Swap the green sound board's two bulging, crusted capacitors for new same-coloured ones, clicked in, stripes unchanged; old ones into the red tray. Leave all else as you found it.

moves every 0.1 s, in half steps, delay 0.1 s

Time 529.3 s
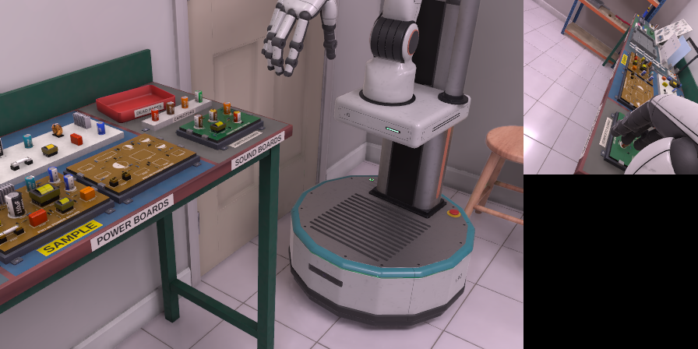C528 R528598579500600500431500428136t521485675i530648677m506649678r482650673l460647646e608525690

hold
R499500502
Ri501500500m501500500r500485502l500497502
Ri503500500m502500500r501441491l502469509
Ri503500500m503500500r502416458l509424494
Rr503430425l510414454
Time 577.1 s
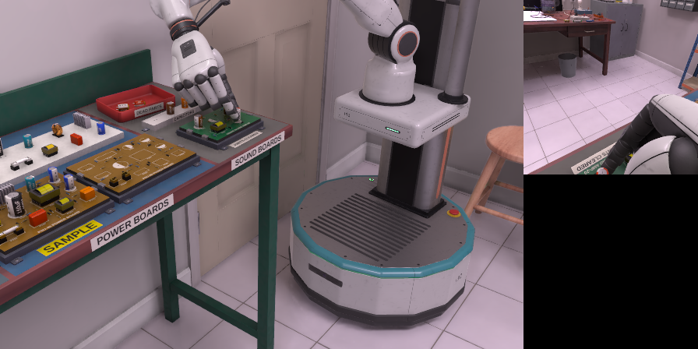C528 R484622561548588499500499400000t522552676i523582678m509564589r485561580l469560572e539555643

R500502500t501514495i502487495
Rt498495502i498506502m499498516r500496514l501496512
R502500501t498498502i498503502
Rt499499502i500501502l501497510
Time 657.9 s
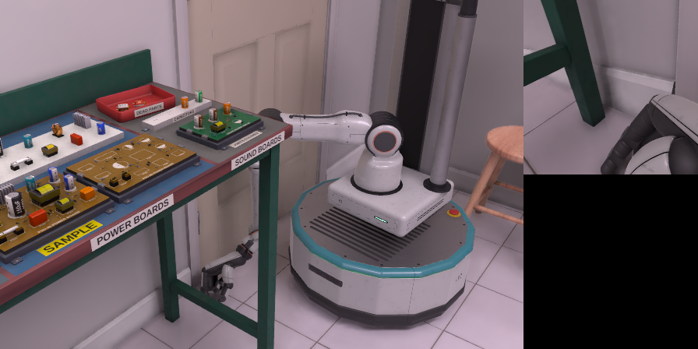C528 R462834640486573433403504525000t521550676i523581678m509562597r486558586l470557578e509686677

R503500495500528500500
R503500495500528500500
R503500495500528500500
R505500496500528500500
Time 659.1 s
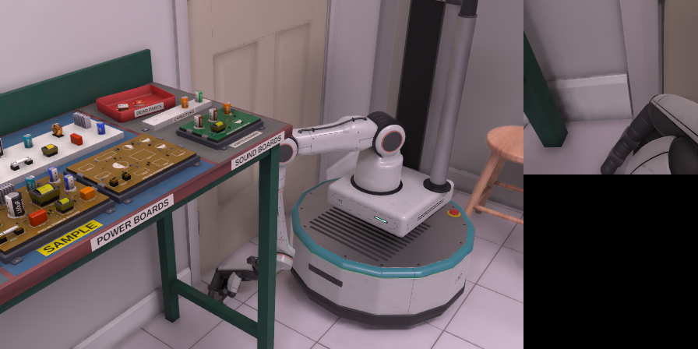C528 R462834639449573454436504577000t521550676i523581678m509562597r486558586l470557578e516686642

R502500492500528500500
R500498491502528501500
R499498493502524501500
R501500494500522500500
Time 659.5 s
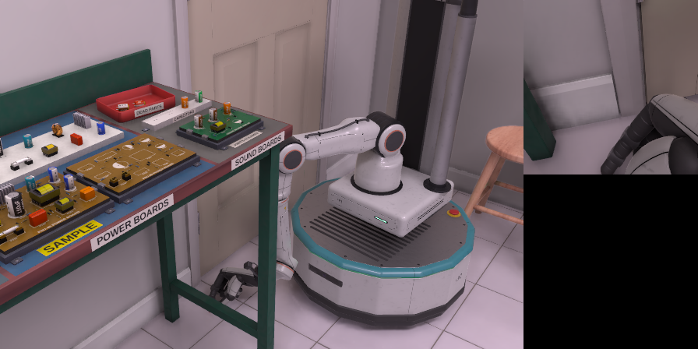C528 R462834638442573464451504587000t521550676i523581678m509562597r486558586l470557578e520686634

R500500496500516500500
R500500496500508500500
Rt501503499i500498499
hold
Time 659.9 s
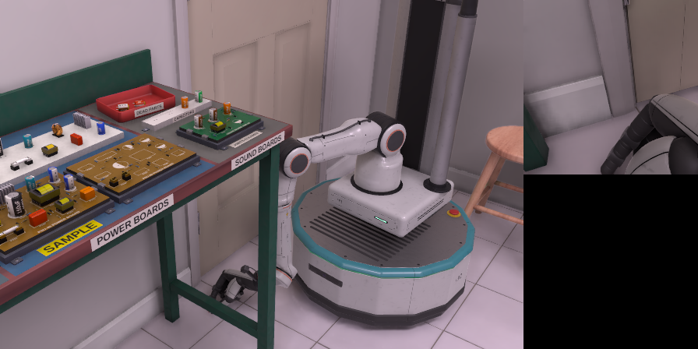C528 R462834638438573471461504592000t521550676i523581678m509562597r486558586l470557578e523686629

hold
hold
Rt501502500
Rt500501500i500499500
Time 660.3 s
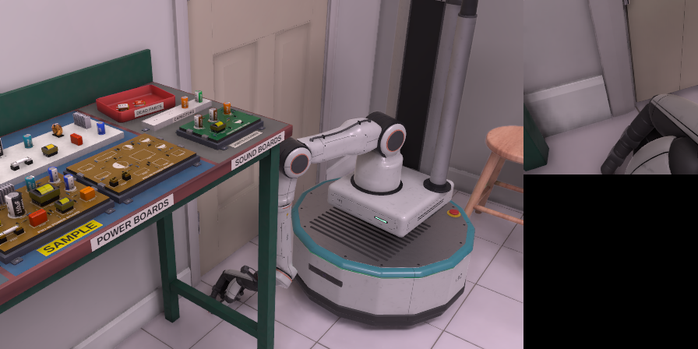C528 R462834638438573471461504592000t521551676i523581678m509562597r486558586l470557578e523686629

Rt500499500i500501500
Rt500499500i500502500
Rt500498500i500502500
R500498500500502500500t500497500i499503500
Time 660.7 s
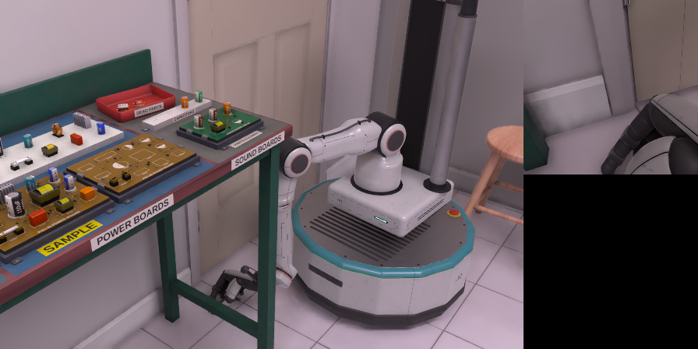C528 R462834638438573471461504592002t521549676i523582678m509562597r486558586l470557578e523686629

Rt500494500i499507500m500500501r500500501l500500501
R500498500500500500500t500493500i499508500m500500503r500500503l500500502
Ri499507500m500499505r500498504
Rm499499505r500498504l500500502
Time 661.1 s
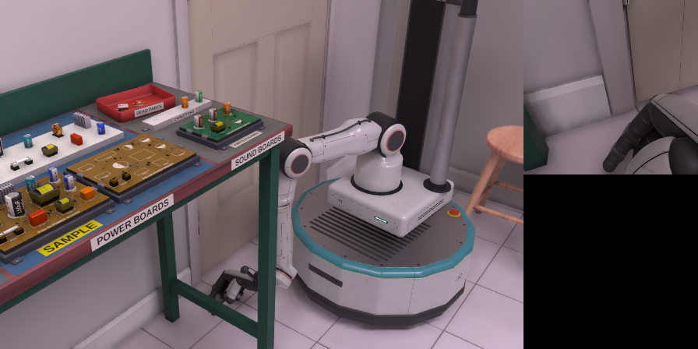C528 R462834638438573471462504592013t521542676i522590678m510562601r486557589l469557580e523686628

Rm499500503r500500503l500500502
Rm499500503r500500502l500500502
Rm500500502r499501502l501500502
hold
R500496500t500496500i500504500l501499501
R500488500t500490500i500509500m499500501r500500501l500499501
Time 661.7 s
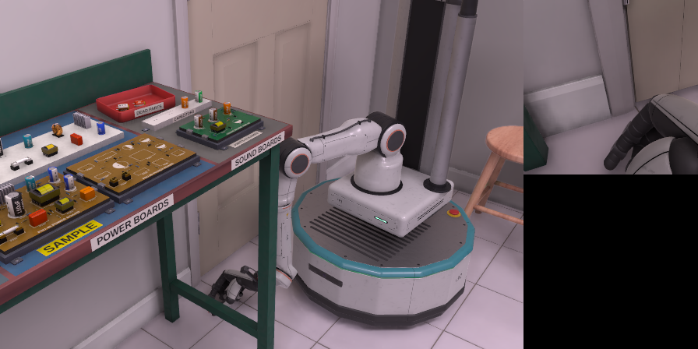C528 R462834638438573471462504592014t521541676i522592678m509562605r486557593l470557583e523686628

R498480499
R496472498503496499500l500499501
R495470497505490498500
R493476496512478499500
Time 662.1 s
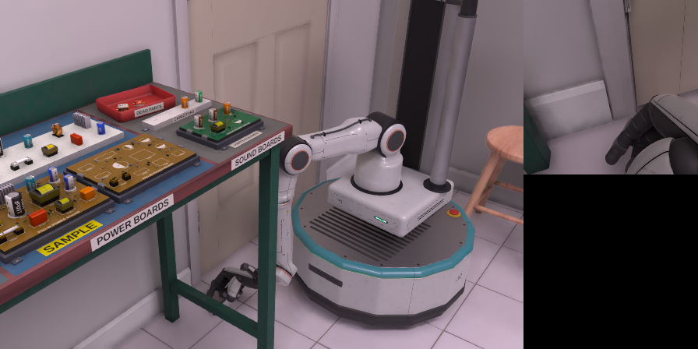C528 R462831637438573471461503592028t521532676i522600678m508562606r486557594l469556584e523683629

R489482492521464500500m501500500l501500500
R486486488528452499500
R481484485530444498500
R482484486532442499500
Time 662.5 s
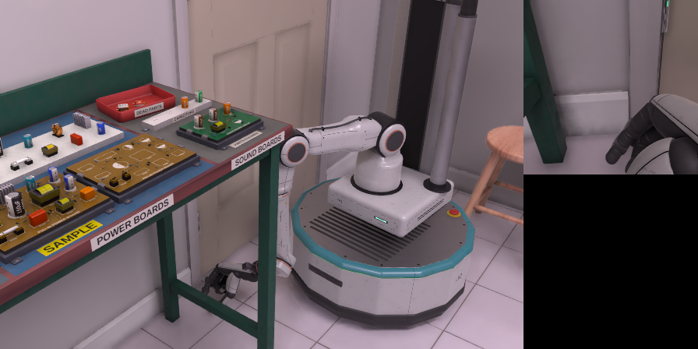C528 R460827636448579468439491579029t521531676i522601678m509562606r486557594l470555585e521679633

R486486488534442500500
R491490491537440504500
R495492493536442508500
R498494495536444510500
